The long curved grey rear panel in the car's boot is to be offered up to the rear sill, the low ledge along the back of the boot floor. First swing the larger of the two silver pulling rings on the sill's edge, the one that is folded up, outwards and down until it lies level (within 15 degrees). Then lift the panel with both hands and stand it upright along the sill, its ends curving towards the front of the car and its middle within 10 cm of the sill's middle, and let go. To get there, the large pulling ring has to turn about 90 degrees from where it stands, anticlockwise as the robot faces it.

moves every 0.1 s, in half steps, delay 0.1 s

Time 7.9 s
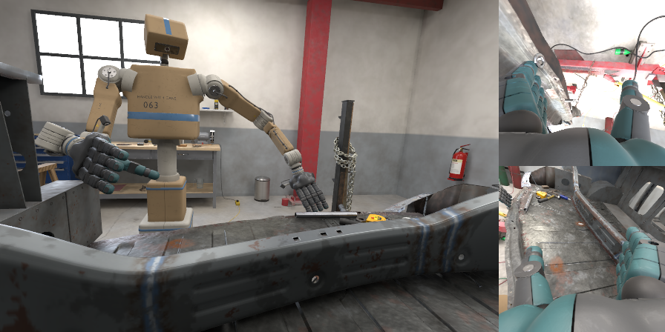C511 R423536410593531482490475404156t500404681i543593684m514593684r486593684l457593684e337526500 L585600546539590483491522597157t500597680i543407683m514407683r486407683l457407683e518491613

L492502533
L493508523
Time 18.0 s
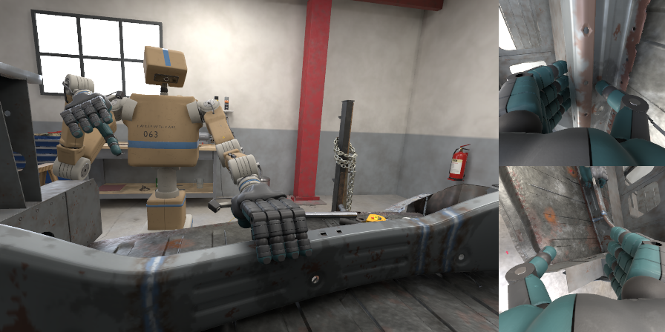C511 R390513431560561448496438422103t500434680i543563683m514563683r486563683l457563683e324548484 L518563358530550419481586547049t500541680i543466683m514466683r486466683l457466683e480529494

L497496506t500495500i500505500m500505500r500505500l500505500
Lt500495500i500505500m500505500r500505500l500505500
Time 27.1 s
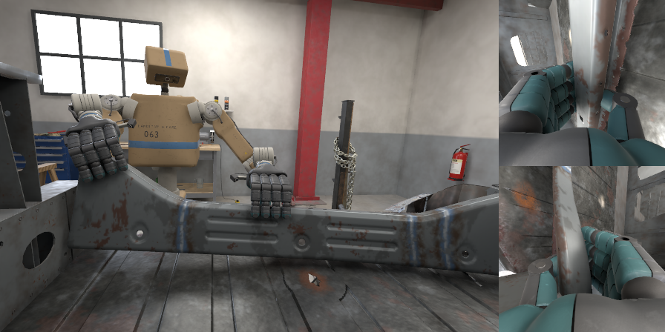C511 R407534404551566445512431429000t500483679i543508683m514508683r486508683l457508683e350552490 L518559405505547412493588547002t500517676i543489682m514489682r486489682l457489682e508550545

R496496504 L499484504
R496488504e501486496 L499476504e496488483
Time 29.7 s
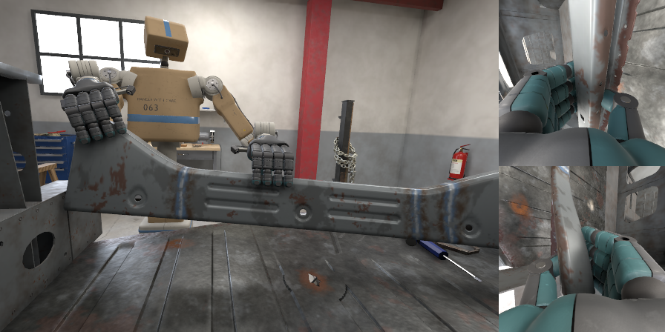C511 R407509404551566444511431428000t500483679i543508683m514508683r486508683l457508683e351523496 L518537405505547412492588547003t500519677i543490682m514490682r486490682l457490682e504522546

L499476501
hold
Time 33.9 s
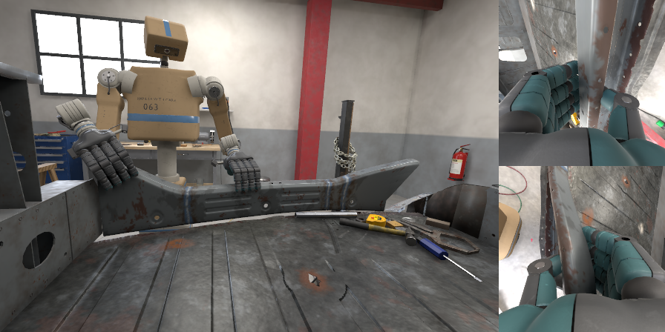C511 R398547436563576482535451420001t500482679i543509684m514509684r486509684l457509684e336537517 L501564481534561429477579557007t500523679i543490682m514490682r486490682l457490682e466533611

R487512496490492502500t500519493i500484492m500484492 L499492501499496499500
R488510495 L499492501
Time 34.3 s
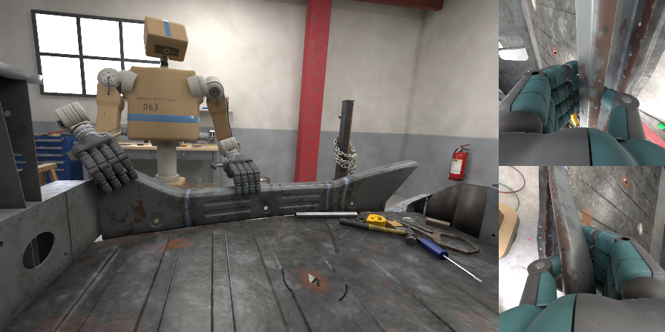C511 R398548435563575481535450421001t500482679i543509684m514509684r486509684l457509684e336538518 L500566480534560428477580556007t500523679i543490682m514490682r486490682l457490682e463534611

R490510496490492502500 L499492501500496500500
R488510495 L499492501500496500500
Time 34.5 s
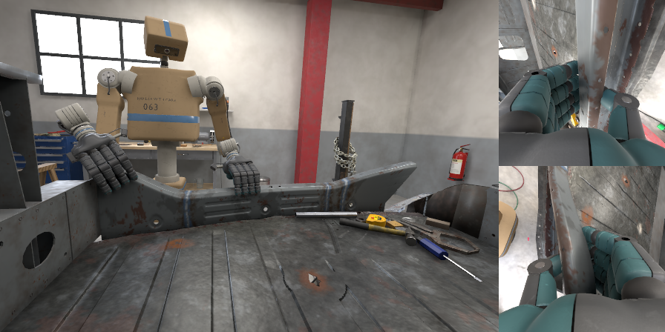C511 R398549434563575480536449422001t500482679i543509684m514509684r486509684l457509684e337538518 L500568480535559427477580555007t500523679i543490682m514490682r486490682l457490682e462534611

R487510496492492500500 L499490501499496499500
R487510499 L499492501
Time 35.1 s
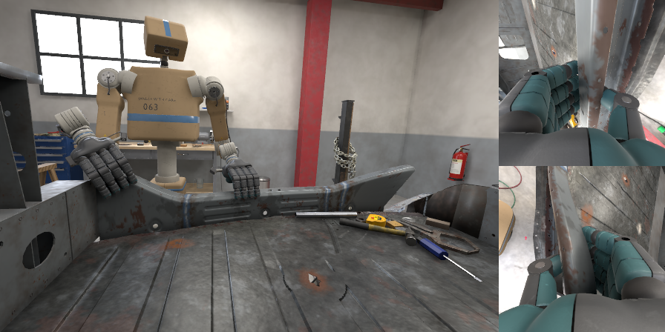C511 R398552433564574479536448423001t500482679i543509684m514509684r486509684l457509684e336538519 L500571479535558427477581553007t500523679i543490682m514490682r486490682l457490682e459535610

R487510502 L499494504
R487510502 L500492506
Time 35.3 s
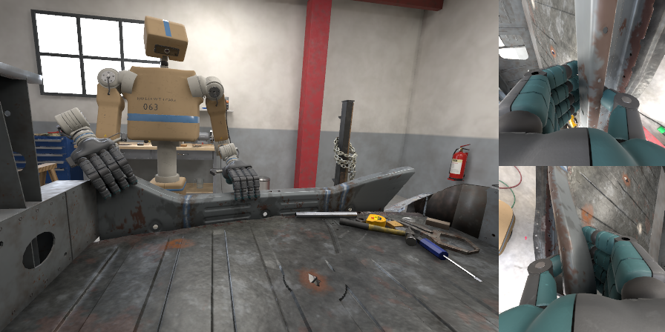C511 R398553433564574479536448423001t500482679i543509684m514509684r486509684l457509684e336538520 L500572479535558427477581553007t500523679i543490682m514490682r486490682l457490682e458535610

R487508502 L500494506
R489512501 L500500506
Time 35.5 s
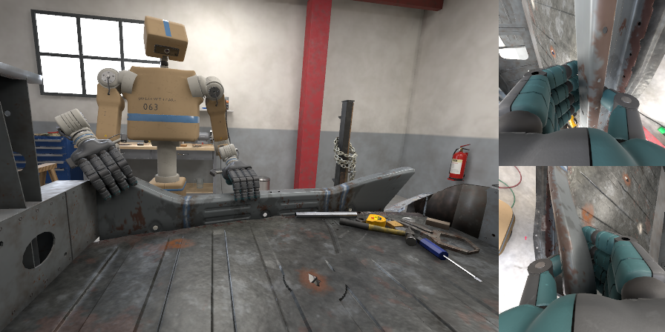C511 R398553433564574479536447423001t500482679i543509684m514509684r486509684l457509684e336538520 L500573479535558426477582553007t500523679i543490682m514490682r486490682l457490682e458535610

R487514499 L500504506
R487518499t500523489i500488495m500488495 L500508506
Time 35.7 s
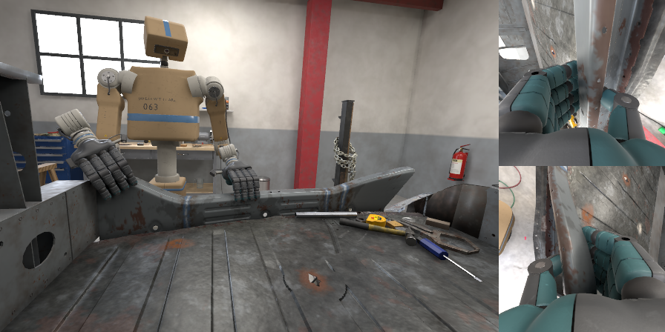C511 R398553433564574479536447423001t500482679i543509684m514509684r486509684l457509684e336538520 L500573479536557426478582553007t500522678i543490682m514490682r486490682l457490682e458535610

R487522499 L500512506
R486524501 L499516507
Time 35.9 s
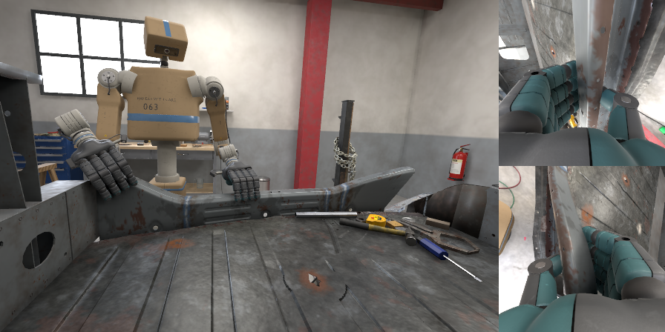C511 R398553433565573479535447423001t500483678i543510684m514510684r486510684l457510684e336538520 L500573479536557426478582553006t500520678i543489682m514489682r486489682l457489682e458535609

R486526501 L499518507502496504500t500480492i500509497m500509497r500509497l500509497
R486528501 L499522507
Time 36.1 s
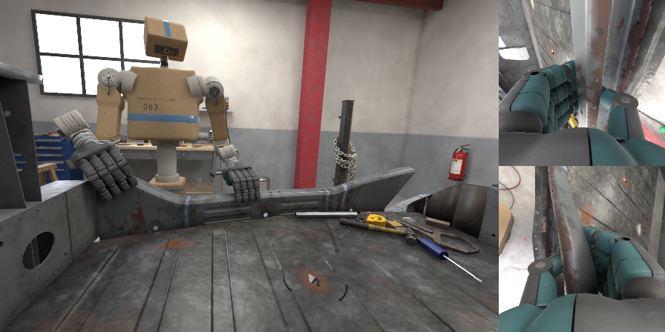C511 R398554433565573479535446423001t500484678i543510684m514510684r486510684l457510684e336538519 L500573479536557426479582553005t500519677i543488682m514488682r486488682l457488682e458535609

R497498500500500500500 L497490506501498501500
Lt500483493i500511495m500511495r500511495l500511495
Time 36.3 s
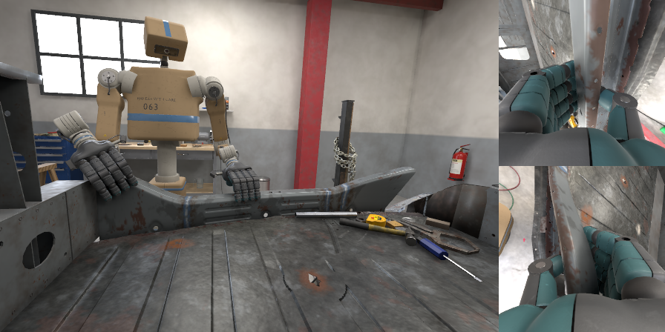C511 R398554433566572479534447422000t500484678i543511684m514511684r486511684l457511684e335538519 L500574479536557426479582553005t500517677i543487683m514487683r486487683l457487683e459535609

R497498500
hold
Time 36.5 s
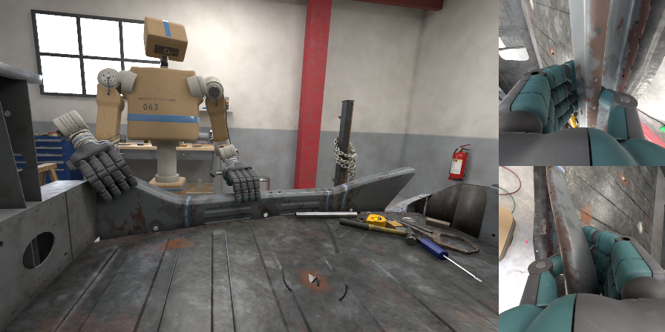C511 R399554432566573480532449421000t500484678i543510684m514510684r486510684l457510684e336538519 L500573479536558427479582554005t500518677i543488683m514488683r486488683l457488683e459535609

hold
L496490507
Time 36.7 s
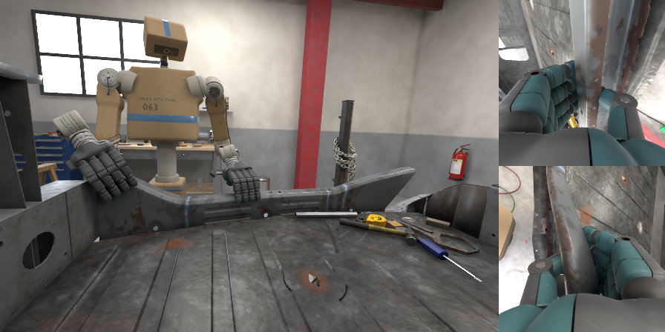C511 R398554433565573479533448421000t500484678i543510684m514510684r486510684l457510684e336538520 L500573479536557426479582553005t500518677i543488683m514488683r486488683l457488683e459535610

R497496503500500500500
hold
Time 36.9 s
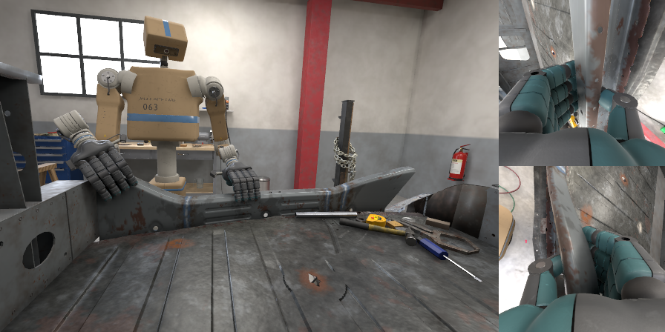C511 R398554433565573479532448421000t500484678i543510684m514510684r486510684l457510684e336538520 L500573479536557426479582553005t500518677i543488683m514488683r486488683l457488683e458535610

hold
hold
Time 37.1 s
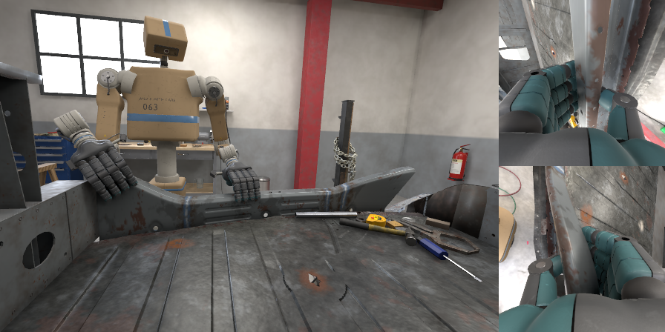C511 R398554433565573480531450419000t500484678i543509684m514509684r486509684l457509684e336538520 L500573479536557426479582553005t500518677i543488683m514488683r486488683l457488683e458535610

R497498503493494502500t500518492i500490496m500490496 L496492507503496503500t500485494i500509496m500509496r500509496l500509496
R494498503490492502500t500508497i500495498m500495498r500495498l500495498 L498498509502498504500t500493498i500504498m500504498r500504498l500504498
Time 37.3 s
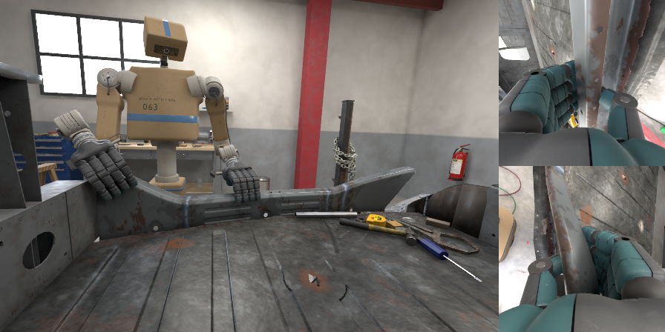C511 R399554433565573479532449420000t500484678i543509684m514509684r486509684l457509684e336538520 L500573479536557426479582553005t500518677i543488683m514488683r486488683l457488683e458535610

Rt500499500i500501500m500501500r500501500l500501500 L498498509t500501500i500499500m500499500r500499500l500499500
L496500510t500501500i500499500m500499500r500499500
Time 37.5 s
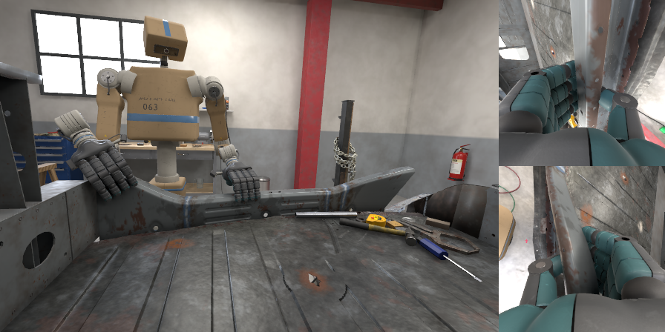C511 R398553433565573479533448421001t500483678i543510684m514510684r486510684l457510684e336538520 L500573479535557426478582553005t500519677i543488683m514488683r486488683l457488683e459534611

Rt500499500i500501500m500501500r500501500l500501500 L496500510t500502500i500498500m500498500r500498500l500498500
R496498502497496500500t500499499i500501499m500501499r500501499l500501499 Lt500502500i500498500m500498500r500498500l500498500
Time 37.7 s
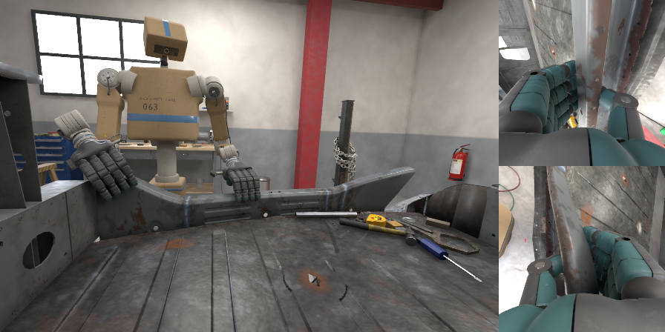C511 R398554433565573479534447422004t500482678i543512685m514512685r486512684l457512684e336538520 L500573479535557426478582552008t500521678i543487683m514487683r486487683l457487683e459534610

R496498504t500497500i500503499m500503499r500503499l500503499 L495502512t500503500i500496500m500496500r500496500l500496500
Rt500487501i500514499m500514499r500512499l500512499 L495504512t500512501i500487500m500487500r500487500l500489499
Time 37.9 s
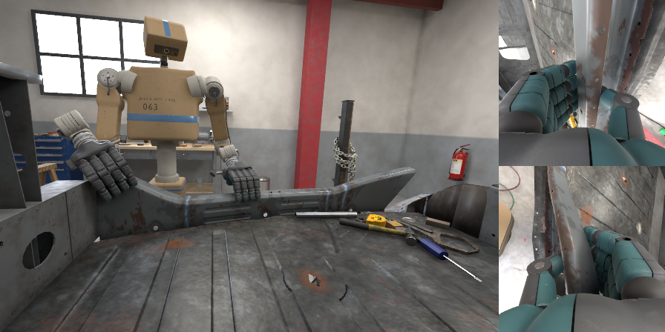C511 R398554433565573479535447423006t500481678i543513684m514513684r486513684l457513684e336538520 L500573480535557426478582552012t500522678i543485683m514485683r486485683l457485683e459534611

Rt500478502i500514498m500514498r500515499l500515499 L496504510t500522501i500483500m500483500r500483500l500479499
Rt500476502i500523499m500521500r500516500l500516500 L498502509t500524501i500479500m500479500r500479500l500480499
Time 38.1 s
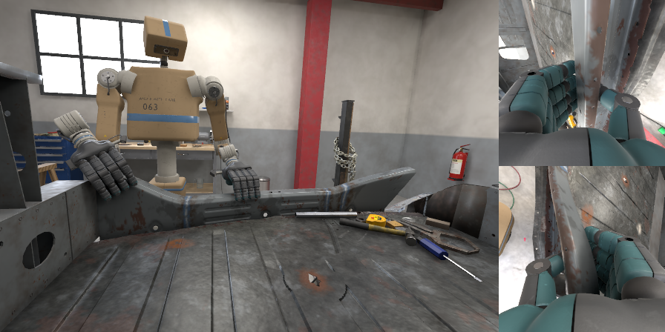C511 R398554433565573479535447423018t500476679i543520684m514520684r486520684l457520684e336539520 L500573480535558426477582553024t500527679i543478683m514478683r486478683l457478683e458534611

R497496503t500478501i500519500m500517499r500518500l500518500 Lt500523501i500480500m500480500r500480500l500471498
Rt500479501i500519500m500520499r500519500l500519500 L497498506t500521501i500481500m500481500r500481500l500478500
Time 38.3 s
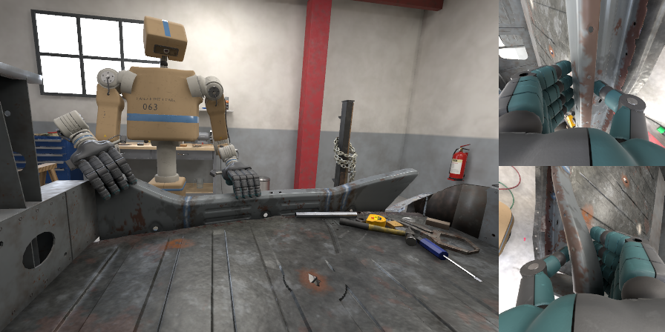C511 R398554433565573479535446423043t500463680i543532684m514532684r486532684l457532684e336538520 L500574481535558427477581553050t500541679i543465683m514465683r486465683l457465683e458534611

Rt500479500i500518500m500525498r500518500l500518500 Lt500520501i500482500m500482500r500482500l500481500
Rt500479500i500518500m500520499r500518500l500518500 L496498504t500521500i500483500m500483500r500483500l500482500
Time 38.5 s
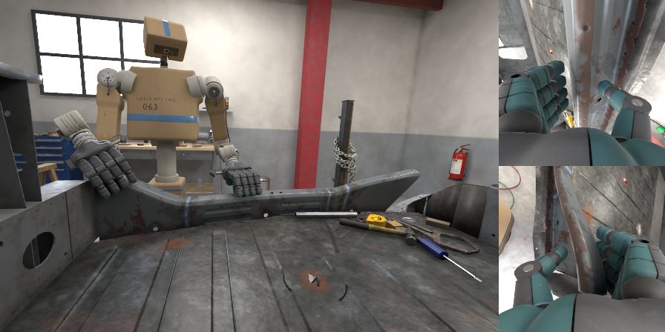C511 R398554434565573479535446423065t500452680i543543684m514543684r486543684l457543684e336539520 L500574481535558427477581553074t500552680i543452683m514452683r486452683l457452683e458534612

R496496502t500479500i500518500m500518500r500518500l500518500 L496498504t500516500i500486500m500486500r500486500l500486500
Rt500485500 L496498504t500509500
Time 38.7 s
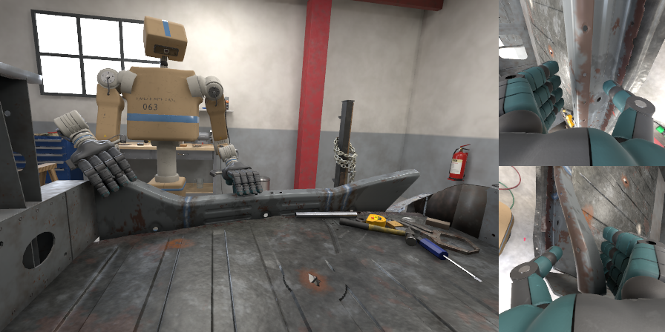C511 R398554434565573479535446423088t500441681i543555683m514555683r486555683l457555683e336539520 L499574482535558427477581553095t500562681i543442683m514442683r486442683l457442683e458534612

Rt500492500i500507500m500507500r500507500l500507500 L496498504t500503500
R497498503t500498500 L497498506
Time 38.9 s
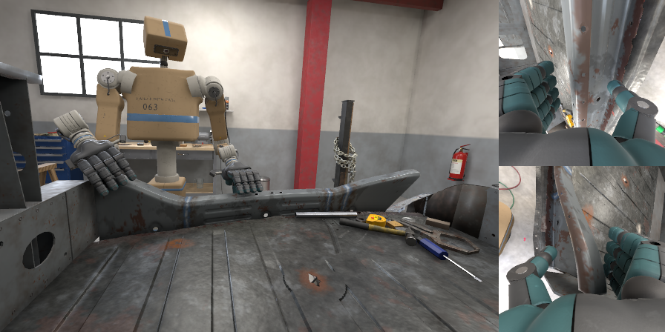C511 R397554433565573479535446423104t500432681i543562684m514562684r486562684l457562684e335539520 L499574482535558427477581553105t500567681i543437683m514437683r486437683l457437683e457534612

Rt500501500 L497498506
R497496503
